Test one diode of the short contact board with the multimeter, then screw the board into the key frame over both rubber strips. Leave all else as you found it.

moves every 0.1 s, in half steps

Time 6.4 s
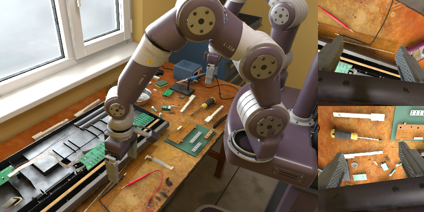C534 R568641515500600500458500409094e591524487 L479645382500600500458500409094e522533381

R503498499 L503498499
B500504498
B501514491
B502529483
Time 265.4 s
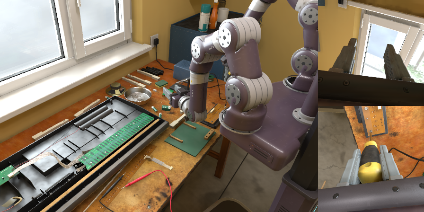C534 R595653528500600500423500564032e616534500 L519653511457505590410500457051e545582457

R501524498
R501522498500504500500
R501514498500506500500
R501506498500510500500
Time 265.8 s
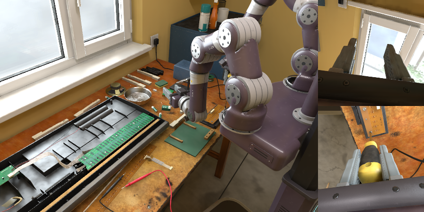C534 R595656528500600500427500568032e614536502 L519653511457505590410500457051e545582457

R501500498499508502500
R501494498
R501486498
R502478496
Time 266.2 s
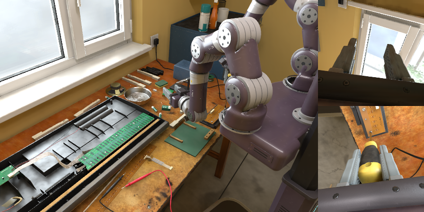C534 R595654528500600500428500570032e615536502 L519653511457505590410500457051e545582457

R502476496
R501478498
hold
hold
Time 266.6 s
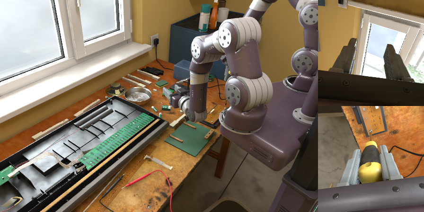C534 R595651528500600500428500570032e616533500 L519653511457505590410500457051e545582457

hold
R503506499500490500500
R504512500501480503500
R504516500501484503500
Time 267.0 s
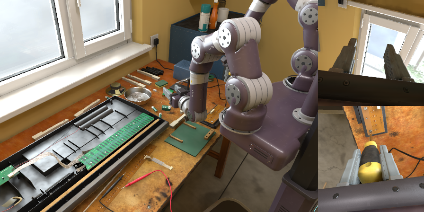C534 R595653528499600500422499563032e616534501 L519653511457505590410500457051e545582457

R503516499
R501514498
R501512498500502500500
R500510500500512500500
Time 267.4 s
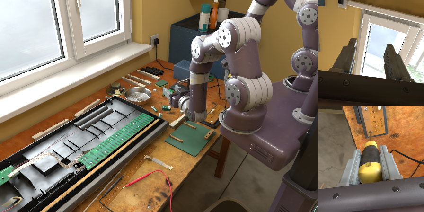C534 R595656528499600500423499563032e615536503 L519653511457505590410500457051e545582457

R500512500500524500500
R503516499500530500500
R503520499502532501500
R503522499502532501500
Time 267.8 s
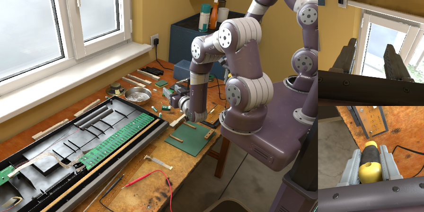C534 R595656528499600500437499578032e615537503 L519653510457505590410500457051e545582457

R502522501500532500500
R502522501500532500500
R503522499502532501500
R503522499502532501500
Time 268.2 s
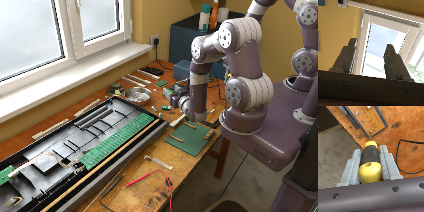C534 R595656528499600501456499590032e615537503 L519653510457505590410500457051e545582457

R502522501500532500500
R502522501500532500500
R503522499502532501500
R503522499
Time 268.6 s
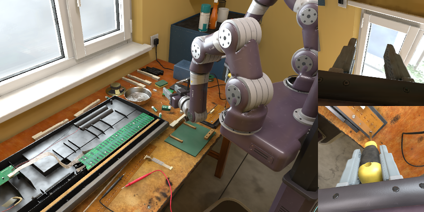C534 R595656528499600501475499597032e614537503 L519653510457505590410500457051e545582457

R502522501499510502500
R502522501499504502500
hold
R503522499502504501500
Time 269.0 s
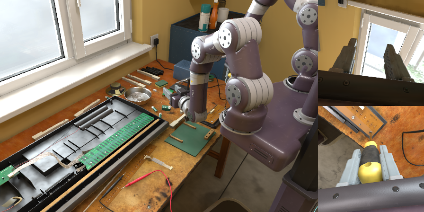C534 R595656528499600500476499597032e615537503 L519653510457505590410500457051e545582457

R503522499502514501500
R503522499500526500500
R502522501500532500500
R504522502500534500500
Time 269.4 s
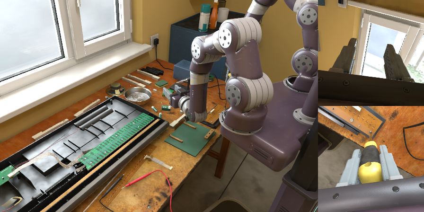C534 R595656529499600501492499600032e615537503 L519653510457505590410500457051e545582457

R504522500502534501500
R503522499502532501500
R503522499500522500500
R502522501500512500500
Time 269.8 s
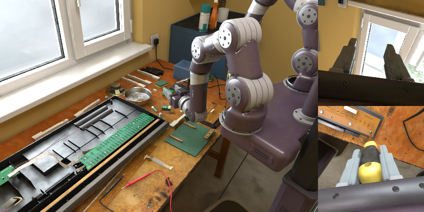C534 R595656529499600501508499600032e615537503 L519653510457505590410500457051e545582457

hold
hold
R503514499500490500500
R503506499500478500500
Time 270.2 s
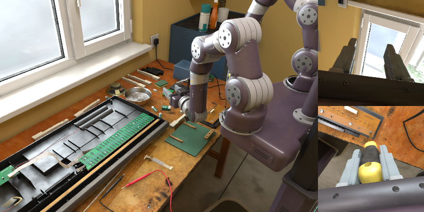C534 R595656529498600501504499600032e615537503 L519653511457505590410500457051e545582457

R503500499500480500500
R503494499
R503486497
R502478496
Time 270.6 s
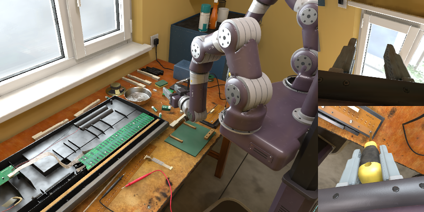C534 R595654529498600501498499600032e615536502 L519653511457505590410500457051e545582457

R502476496
R501480498
R500488500
hold
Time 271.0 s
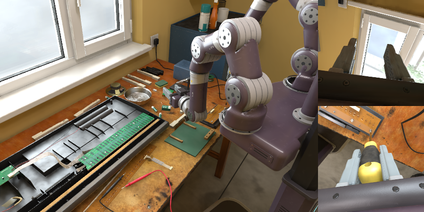C534 R595651529498600501498499600032e617533500 L519653511457505590410500457051e545582457

hold
hold
R497498492500490500500
R492498488500478500500
R484498477500458500500
